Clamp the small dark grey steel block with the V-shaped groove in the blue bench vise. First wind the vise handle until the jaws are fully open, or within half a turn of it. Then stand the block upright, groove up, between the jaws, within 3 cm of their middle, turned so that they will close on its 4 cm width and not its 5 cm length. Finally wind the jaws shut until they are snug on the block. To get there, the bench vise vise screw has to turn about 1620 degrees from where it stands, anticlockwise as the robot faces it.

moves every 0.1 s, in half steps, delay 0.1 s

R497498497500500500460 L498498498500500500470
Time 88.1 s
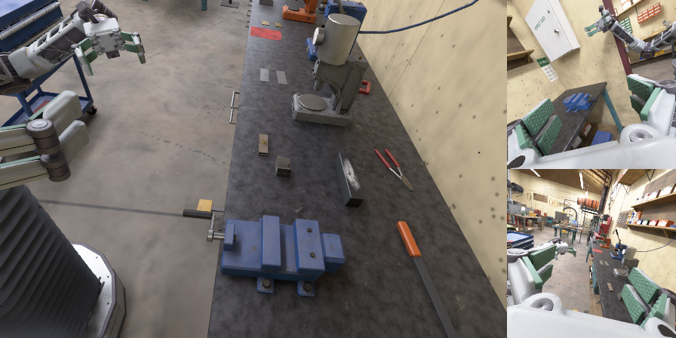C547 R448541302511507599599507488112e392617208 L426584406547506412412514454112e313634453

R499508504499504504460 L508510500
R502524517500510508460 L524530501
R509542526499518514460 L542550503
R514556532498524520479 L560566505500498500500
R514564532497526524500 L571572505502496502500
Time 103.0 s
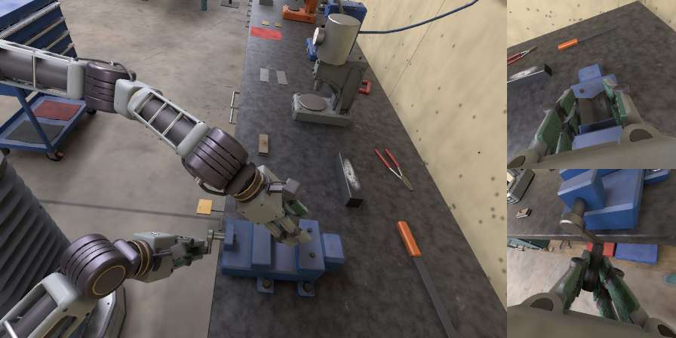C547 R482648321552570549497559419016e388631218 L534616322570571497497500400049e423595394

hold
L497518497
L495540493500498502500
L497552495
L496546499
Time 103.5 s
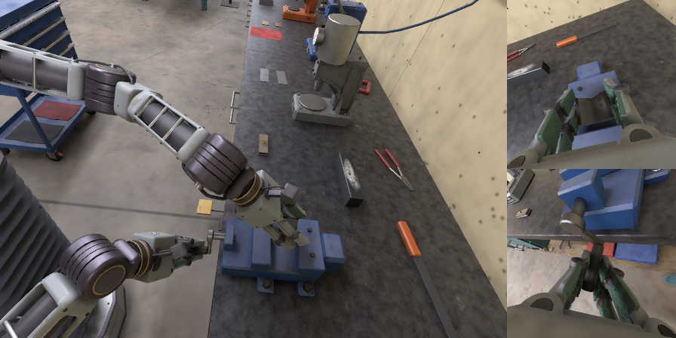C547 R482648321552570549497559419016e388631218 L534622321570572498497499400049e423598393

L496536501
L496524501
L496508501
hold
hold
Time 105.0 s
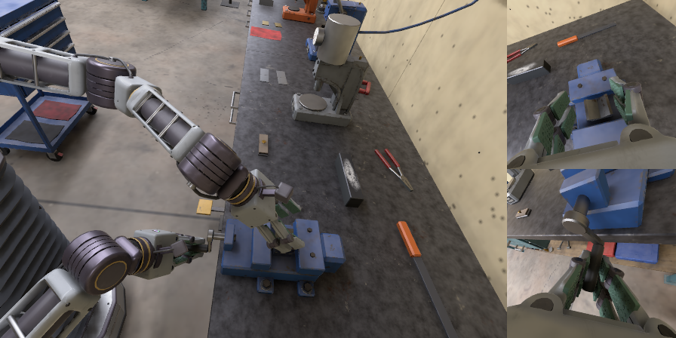C547 R482649324552570549496559419016e390632220 L531617323571571498497500400070e423594398

R501430572 L480460590
R500404547 L480460592
R498398508 L480464582
R497402475 L482470572
R497422440 L487474559
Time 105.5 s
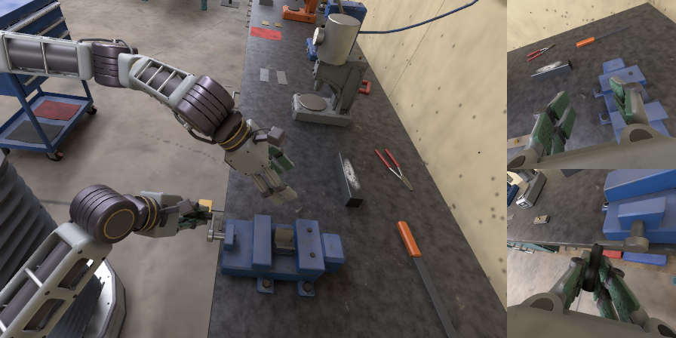C547 R482634336551570549497559419017e398628230 L527606344571571498497500400070e419592417

R497448420 L488480545
R496486405 L492486525
R497524403
R497566420 L499498496
R497588446
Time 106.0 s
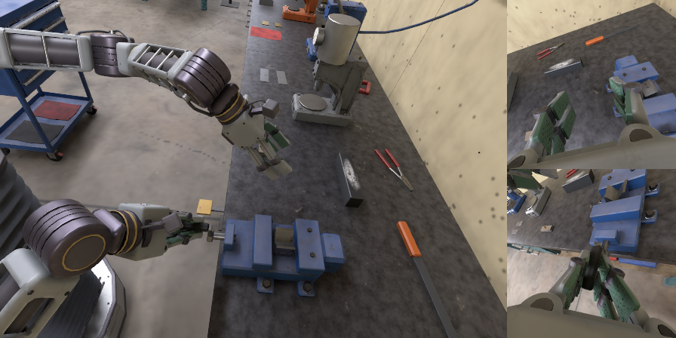C547 R481624318552569550498560420017e393625217 L525602355571571498497500400070e416591425

R500598484
R500594518 L500498502
R499576551
R500554576
R501514590
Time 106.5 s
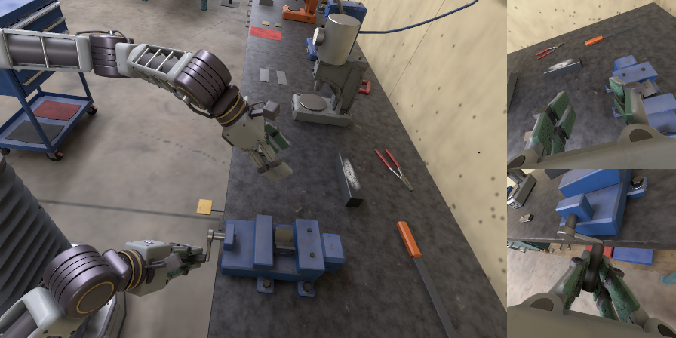C547 R481646316553570549497559419017e386632215 L525602354570571498497500400070e416591424

R500478594
R499438580
R498410555
R498396518
R498396483
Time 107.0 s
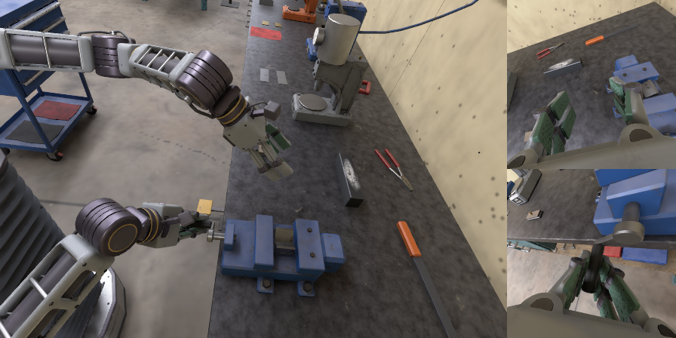C547 R482638337551570549496559419016e397630231 L525602355570571498497500400070e416591425

R497418450
R496438425
R495474409 L498496500
R495508403
R496550415
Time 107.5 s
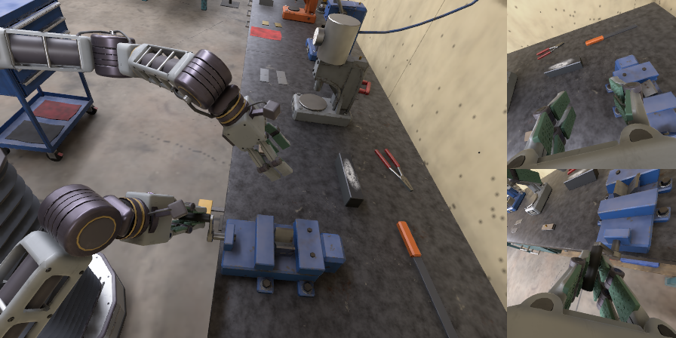C547 R482622322552569551498560420017e394626219 L525602355570571498497500400070e416591425

R498580436
R498598473
R499600506
R499582541 L498498502
R500564567497500503500 L498498502
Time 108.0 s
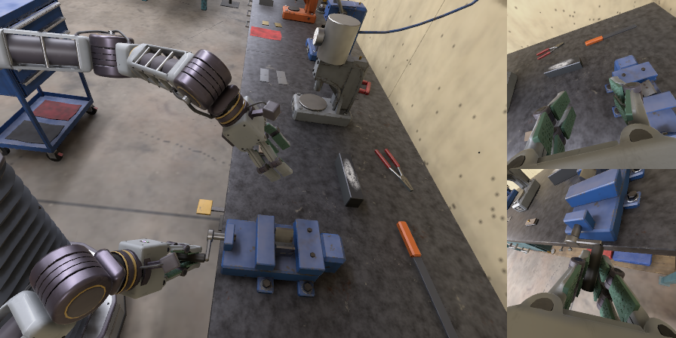C547 R481642313553569549498560420017e385633216 L525602354570571498497500400070e416591424

R500530586
R500494594e541500566
R500452586
R500418567
R497398532
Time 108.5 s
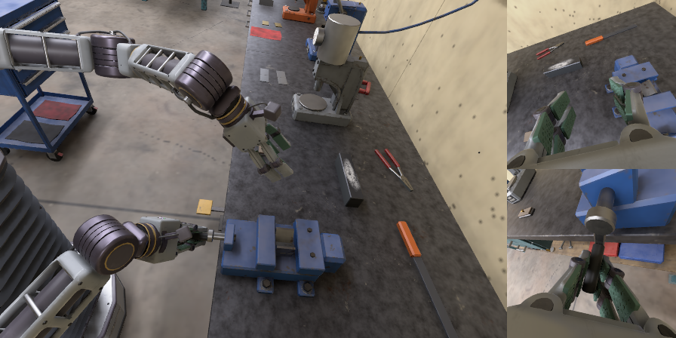C547 R482645334551571549496559419017e395633231 L525602354570571498497500400070e416591425

R497394495
R497410458
R497428432 L497496495
R496464415
R496494405
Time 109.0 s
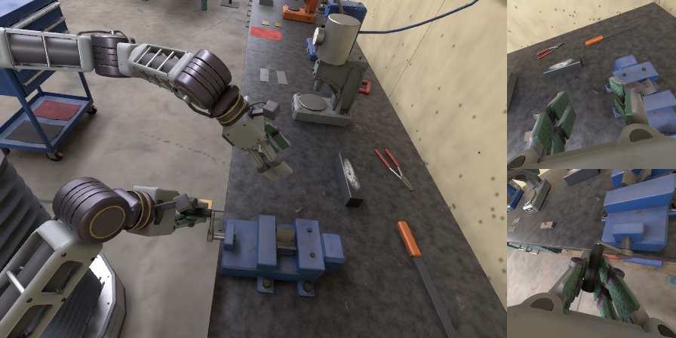C547 R482624328551570550497559420017e397627225 L525602354570571498497500400070e416591425

R495532413
R495566427
R496586460
R498598491 L500498500
R500590529
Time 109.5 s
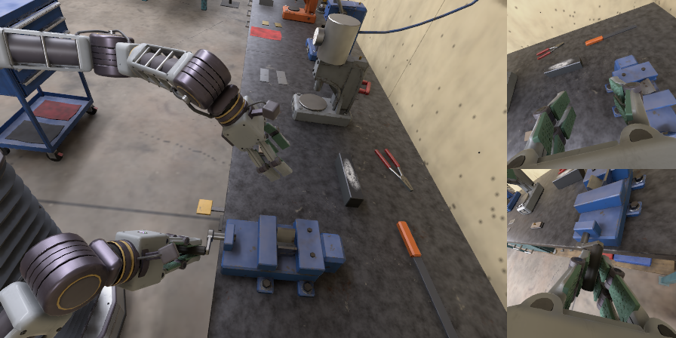C547 R481636312553569550498560420017e385631214 L525602354570571498497500400069e416591424

R499576559
R499542582
R500508594 L498498502
R500466594 L496496501
R500428576
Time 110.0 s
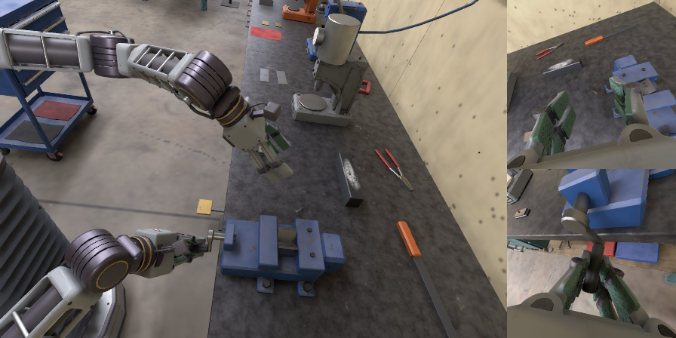C547 R482649328551570549496559419017e391636228 L525602354570571498497500400070e416591424

R499406543
R496398509 L496494499
R496408471
R496422442 L497496497
R495452419
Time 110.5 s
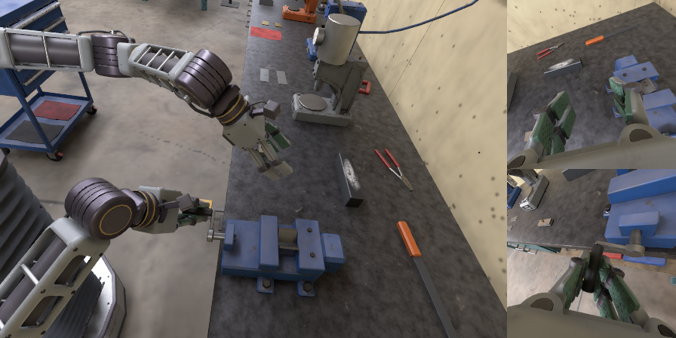C547 R482627333551570549497559419017e398629230 L525602355570571498497500400070e416591425

R495482409
R494520415
R495546427
R497556450
R498546473
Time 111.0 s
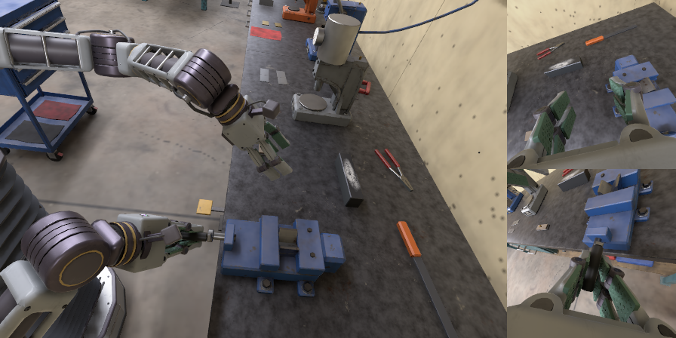C547 R481626315552569550498560420017e390629218 L525602355571571498497500400070e416591425

R499530487
hold
R499506496
hold
R499508496498500502490
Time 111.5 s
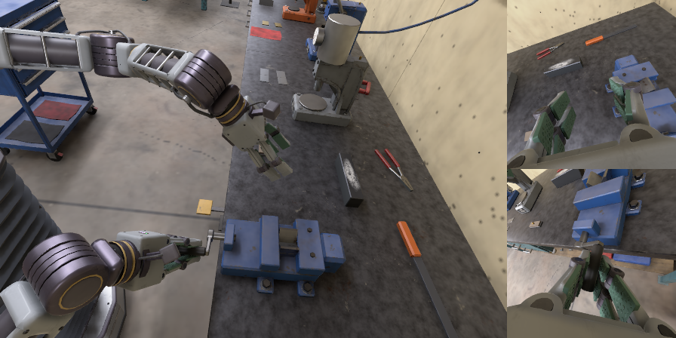C547 R481632312552569550497559420017e388631216 L525602355570571498497500400070e416591424

R497520495
R497534495 L498498498
R497546497
R497544503
R497548505
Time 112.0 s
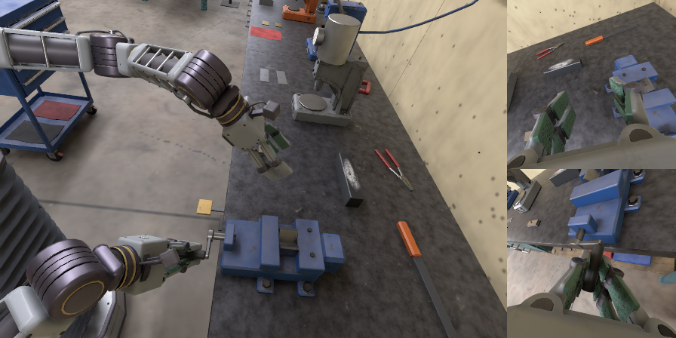C547 R481636312553568550498560420016e385633215 L525602354571571498497500400070e416591424

R496540507495500503500
R496530507
hold
hold
R498510502500500502540
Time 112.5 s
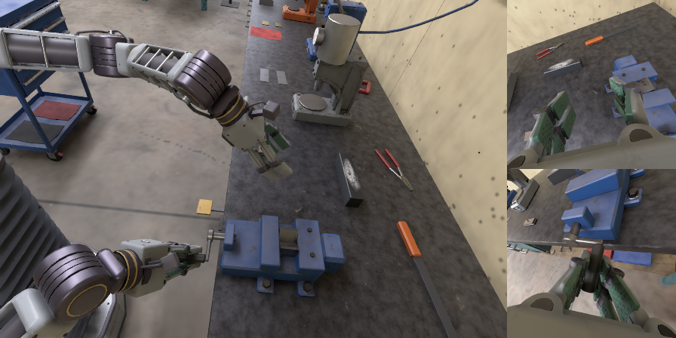C547 R481639313554568550498560420017e384634216 L525602354571571498497500400070e417591424

R498500498500500500540
R498494498500500500540
R493488496500500500540
R483480486500500500529
R473464474 L496494501
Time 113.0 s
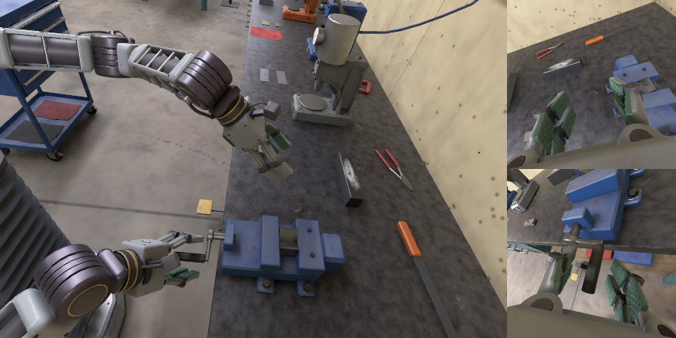C547 R481639312554568550497560420071e384634215 L525602354570571498497500400070e416591424

R461444461
R453432455
R453432453 L498498500
R456438458
R465450466
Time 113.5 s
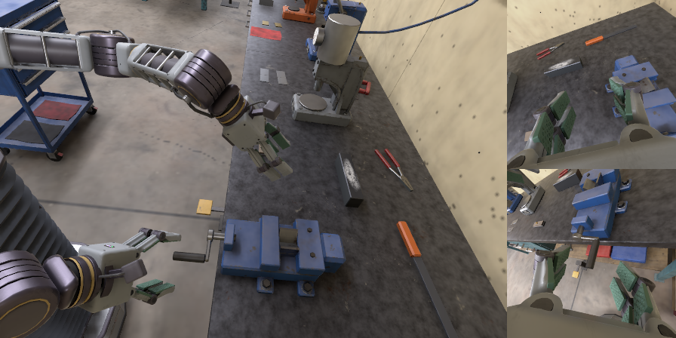C547 R470624301554568550497560420079e378627204 L525602354570571498497500400069e416591424

R475462474
R487476487
R493490496
hold
hold
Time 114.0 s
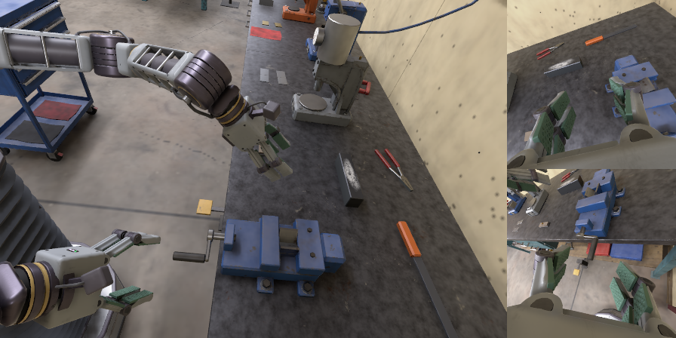C547 R465617297554568550497560420079e377625200 L525602354570571498497500400070e416591424

hold
hold
R498496502
hold
hold
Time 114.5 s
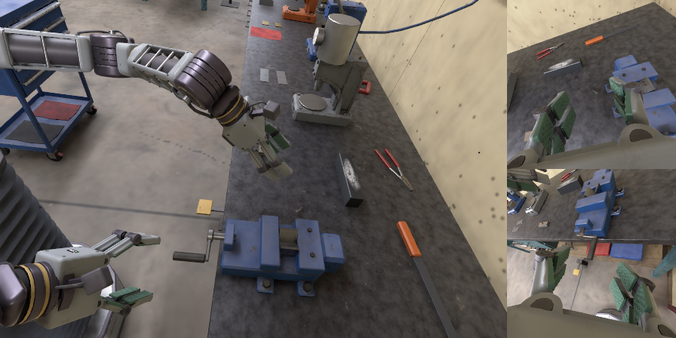C547 R465617297554568550497560420079e377625200 L525602354570571498497500400070e416591424

hold
hold
hold
hold
hold
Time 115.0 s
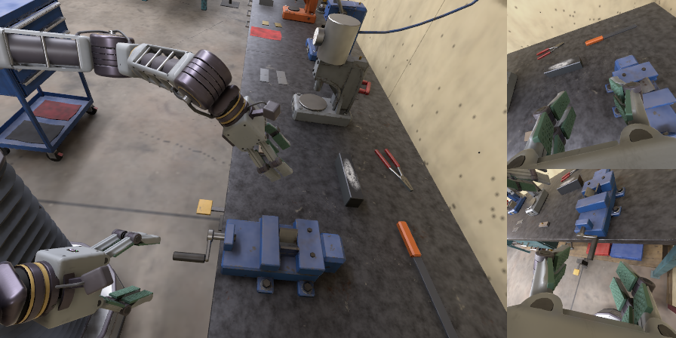C547 R465617297554568550497560420079e377625200 L525602354570571498497500400070e416591424

done
